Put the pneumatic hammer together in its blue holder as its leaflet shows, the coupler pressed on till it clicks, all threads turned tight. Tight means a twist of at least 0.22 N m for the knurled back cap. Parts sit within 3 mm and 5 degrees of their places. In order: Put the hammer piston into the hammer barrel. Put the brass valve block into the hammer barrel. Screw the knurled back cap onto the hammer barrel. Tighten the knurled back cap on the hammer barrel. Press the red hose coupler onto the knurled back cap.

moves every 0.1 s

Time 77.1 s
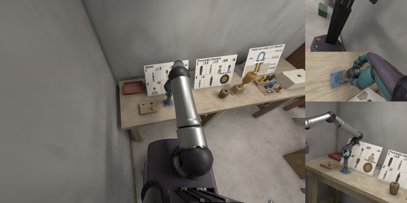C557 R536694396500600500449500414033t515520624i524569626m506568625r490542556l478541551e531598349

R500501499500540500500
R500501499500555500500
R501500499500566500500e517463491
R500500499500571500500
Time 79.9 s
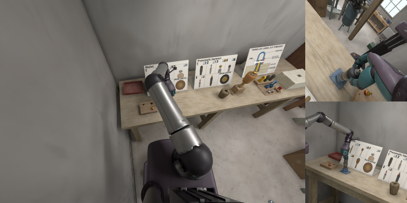C557 R537694396501600500553500415034t515519624i524568625m506568625r490542556l478541551e502603341

Rt500498500i500502500m500502500
R500499500500504501500t500496500i500504500m500504500
R500500500501479501500t500494500i499509500m500509500r500499502l500499501
R501500500501456500500t500496500i499509500m500508500r500499504l500499503
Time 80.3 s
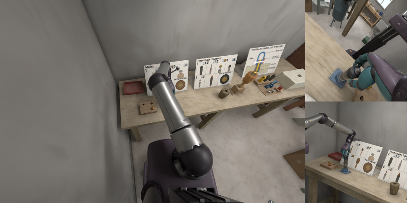C557 R536694396500600500543500410047t515514624i524576626m506576625r490542557l478541551e507604344

R500500500501441500500t501500500m500505500l501498506
R501499499500432500500t500502500i500501500m500501500r500499506
R501499500500429500500t500502500i500498500l500500503
R501499500500428499500r500499505l500500503
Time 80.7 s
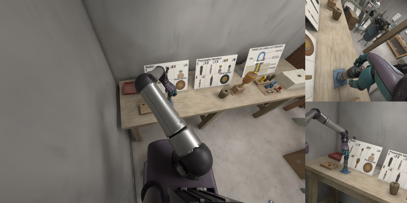C557 R537695397499600500592501461048t515515624i523578626m506578625r490540564l479539557e492596335

R500499499500427499500r500500502l500500502
R500499499500427499500r500500502
R500499498501427499500l500500501
R500499499501428499500
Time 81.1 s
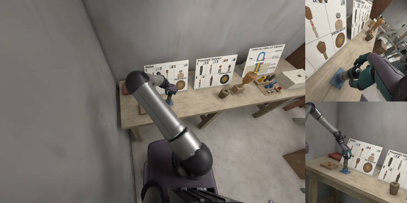C557 R537695397499600499592501539047t515515624i523578626m506578625r490540566l478539559e485584326

R499499498501428499500
R499500498501428500500
R499500498501428500500
R499499498501429501500e592467526
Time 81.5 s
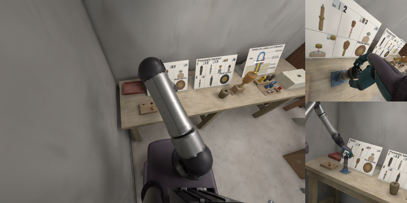C557 R537695397501600499536501593047t515515624i523578626m506578625r490540566l478539559e499571329

R498498499501431501500
R498498499501435502500e597485518
R499498500501438502500e579497514
R500497500501437502500e551509513
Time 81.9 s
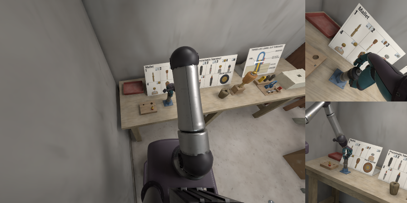C557 R536695397501600500466500594048t515515624i523578626m506578625r490540566l478539559e527565335

R501499498500434501500
R502500496499431501500t500501500
R503501495498429501500
R504501496498428500500t499502500
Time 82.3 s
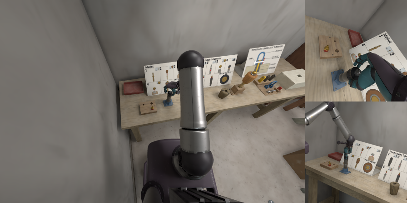C557 R535695397500600501410500544048t516514624i523578626m506578625r490540566l478539559e536572340

R504501496499428500500t499502500
R503500497499428500500t499503500
R503500497499428500500t499502500
R503499498499428500500
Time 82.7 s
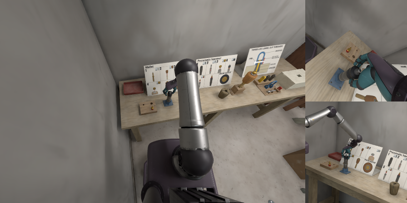C557 R536696396500600501406500466046t515516625i523578626m506578625r490540566l478539559e536586346

R503500498499429500500t500504500i500496500m500496500
R502499498499440500500t500505500i500494500m500495500
R502499499499456499500i500494500m500495500
R501499499499474499500t500499500i500494500m500495500
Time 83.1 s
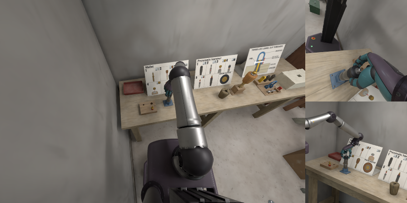C557 R537695396500600500444500417038t515519625i523572626m506573625r490540566l478539559e532597348

Ri500499500m500495500
R501500499500495500500m500495500
Rt500509499i500495499m500498499r500500499
Rt501518497i499490498m500494498r500500497l501500497
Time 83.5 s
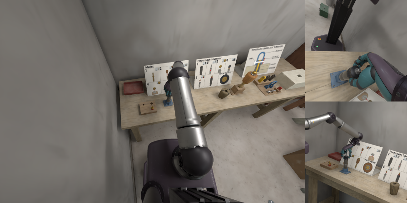C557 R536696396500600500450500413036t515519625i524571626m506570625r490540566l478539559e530599349

hold
R501499499t501518496i499489497m500491497r500500497
Rr500500497l501500498
R501499499500508500500l501500498
R501499499500518500500m500492497r499500497l500500498
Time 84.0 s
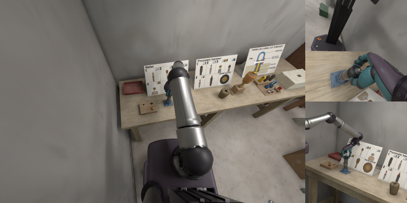C557 R536696396500600500449500414034t515521624i524570625m506570625r491540561l480539555e531599349

R501499498500536500500r499500497l500500498
R500499498500552500500e518472495
R500499498500564500500t503519496r500501497l500501498
R500499499500569500500t504520495i498489497m500491497
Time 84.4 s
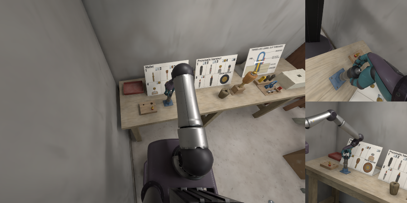C557 R536696396500600500415500448034t514520624i524569625m506570625r490540558l479540553e535591347

R500499499500571500500t504523494i498488497m500490496
R500499499500571501500t504526493i498487497m500489496r500501499l500501499
R500499499501572501500
R500499499501572500500t504525493r500502499l500501499
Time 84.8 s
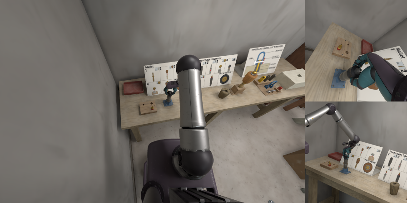C557 R536696397500600500403500524034t514521624i524569625m506569625r490541557l478541551e536578343

R500499499500572500500
R499499499500571500500e493467482
R500499497500568500500e479476485
R500499496499564500500e451488487
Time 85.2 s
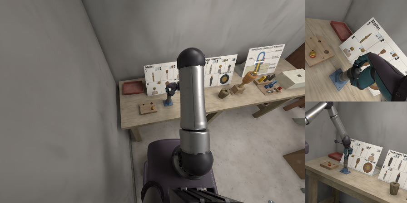C557 R536696398500600501441499581034t514520624i524569625m506569625r490543556l478542551e534567337

R500499496499561500500e427499486
R500499498500564499500
R500499499500567499500
R500499499501570499500t505525493
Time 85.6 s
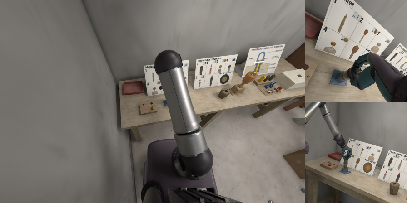C557 R537696397500600499518501598034t514521624i524569625m506569625r490543556l478542551e510568332

R499499499501571499500
R498499499501571499500e429545478
R497499500500571499500
R498499500500571499500
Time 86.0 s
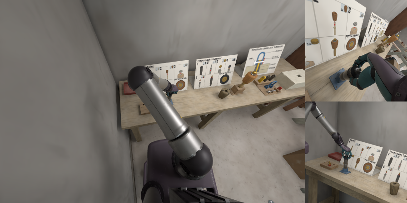C557 R538696397499600500583501556034t515521624i524569626m506569625r490543556l478542551e487580325

R498499500500571499500
R498499499500572499500
R498499499500572500500
R499499499500571500500
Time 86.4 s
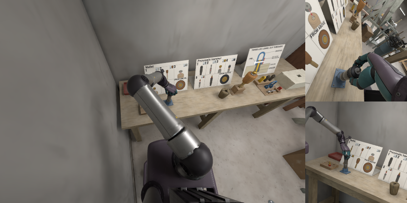C557 R537696397500600501598500479034t515521624i524570626m506569625r490543556l478542551e486594330

R500499499499571500500
R500499499499571501500i497486496
R501499499499565501500t503516497i498491498m500494498
R501499499499551501500t500503500i500498500m500499500
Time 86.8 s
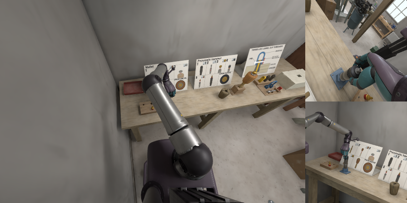C557 R537696396501600500554500416034t516521624i524570626m506569625r490543556l478542551e501604341

R500499499499531501500t500498500i501502500m500502500
R500499500500506501500t500497500i500504500m500504500
R500499500500482501500t501494500i500508500m500506500r500499501l500499501
R500499500501459500500t500496500i499508500m500506500r500497503
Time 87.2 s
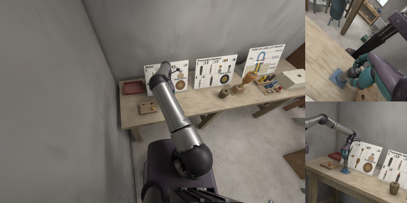C557 R537696396500600500537500407043t515517624i524575626m506574625r490543556l478541551e506606344

R500499500501442500500t500499500i500504500r500498506l501498505
R501498499500433500500r500499504l501499504
R501498499500429499500i500499500r500500503
R501498499500428499500r500500502l500500502
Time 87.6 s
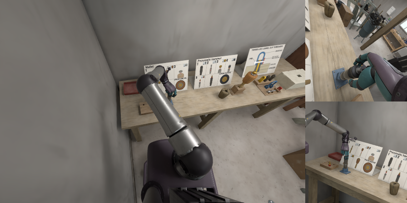C557 R537696397499600500587501450048t515515624i524579626m506578625r490540561l479540555e492598335

R500499499500428499500r500500502
R500499499500427499500r500500502l500500502
R500499499500427499500r500500502l500500502
R499499499501427499500r500500502
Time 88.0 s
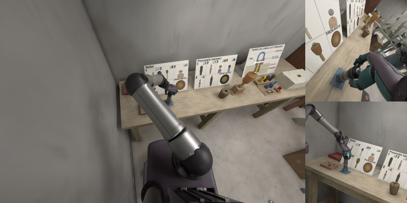C557 R537696397499600499596501528048t515516624i524578626m506578625r490540564l478539558e485586326

R499499498501428500500r500500502l500500502
R499499498501428500500
R499498498501428500500l501500501
R498498498501429501500e590466525
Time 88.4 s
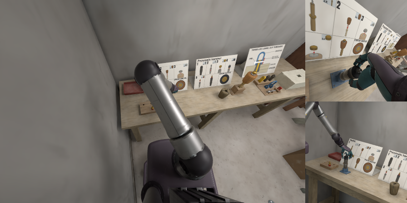C557 R537696397501600499547501588048t515516624i524578626m506578625r490540566l478539560e499572329

R498498498501431501500
R498498498501435502500
R499497499501438502500e582495514
R500497500501438502500e555507513
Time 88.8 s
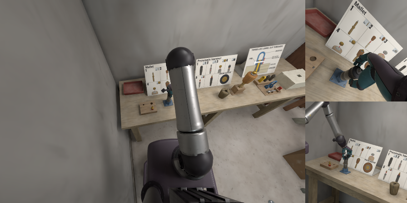C557 R536696397501600500475501597048t515516624i524578626m506578625r490540566l479539560e527566336

R501497499500434502500
R501500497499431501500e519528517
R503500496499429500500t499501500
R504501495499428500500
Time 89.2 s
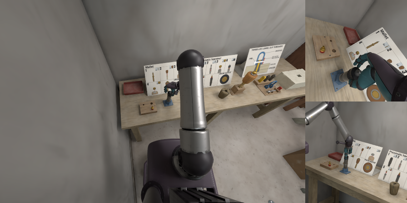C557 R535696397500600501416500554049t516515625i524578626m506578625r490540566l479539560e535572340

R504500496499428500500t499502500
R503500497498428500500t499502500
R503500497499428500500
R503500498499428500500
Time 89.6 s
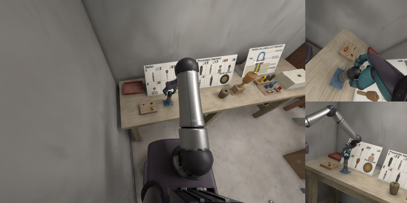C557 R536696396500600501403500478047t515516625i524578626m506578625r490540566l479539560e536585346

R503500498499429500500t500502500i500497500m500498500
R502499499499440499500t500505500i500494500m500495500
R501499499499455499500i500494500
R500499499499472499500t500505500i500493500m500495500
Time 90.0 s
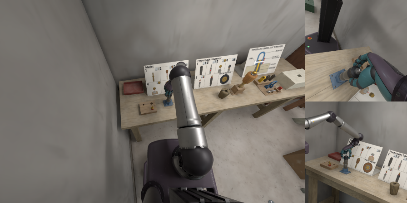C557 R536696396500600500440500420039t515519625i524573626m506574625r490540566l479539560e531597348

R501499499t500499500i500493500m500495500
Ri500498499m500495500
Rt499504499i499497499m501500500
Rt500516497i499494498m500498499r500500498l500500498
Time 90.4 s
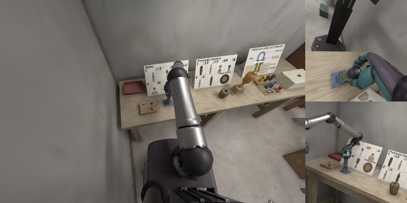C557 R537696396500600500450500413037t516518625i524570625m506570625r490540566l479539560e530599349

Rt501525494i499489497m500493497r500500497
Rt501528492i498485496m499489496l500500497
Rr500500497
R500499499500508500500t501526493m500489496r500500497l501500498
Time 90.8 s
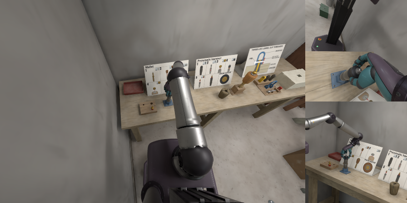C557 R537696396500600500450500413034t516522624i524570625m506571625r490540563l479539557e530600349

R500499499501518500500r500500497l501501498e511491500
R500499499501536500500r500500497l501501498
R500499499501551501500l500500498
R500499499500563501500t504526492r499501497l500500498
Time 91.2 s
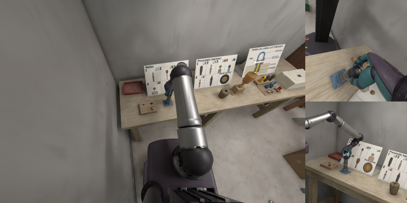C557 R536696396501600500426500433033t514521624i524569625m507571625r491540559l479540554e534595348

R500499499500569501500
R500499499500571500500l500501498
R500499499500572500500
R500499499500571500500t503526493r500501499
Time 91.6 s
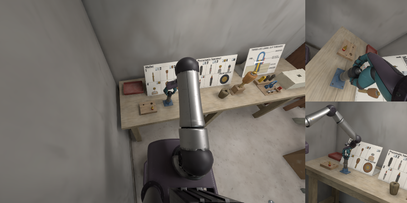C557 R536696396500600500400500505033t515521624i524569625m507571625r490541557l479541552e536581344

R499499499501571500500l500501499e498460481
R500499500501571500500
R500499500501571500500r500501499
R501499498500568500500e476478485
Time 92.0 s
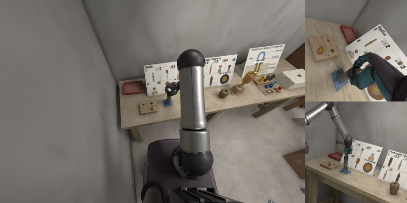C557 R536696397500600501434499575034t515521624i524569625m507570625r490542556l478542551e535569339

R501500497499564500500e447490487
R501500498499562499500
R501499499500565499500
R500499500501568499500
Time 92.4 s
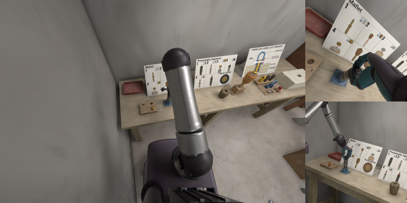C557 R536696397499600499501501600033t514521624i524569625m507571625r490542556l478542551e517567334

R500499500501570499500t505527493r500501500
R500499500501570499500e415540474
R499499500500571499500
R499499501500571499500
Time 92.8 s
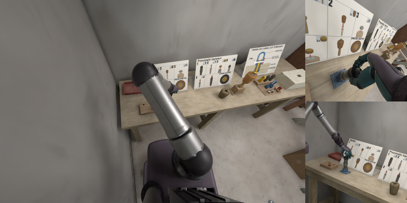C557 R537696397499600500572501569033t517521624i524569625m507570625r490543556l478542551e491577326

R499499501500571499500
R499499500500570499500e492545513
R499499500500570499500
R500499500499570499500
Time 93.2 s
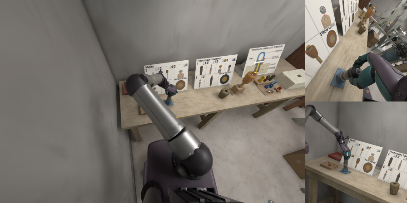C557 R537696397499600501600501497033t516521624i524569625m507571625r490543556l478542551e485591328

R500499500499571499500
R500499500499571500500
R500499500499571500500
R501499500499563501500t501515497i499492498m499494498
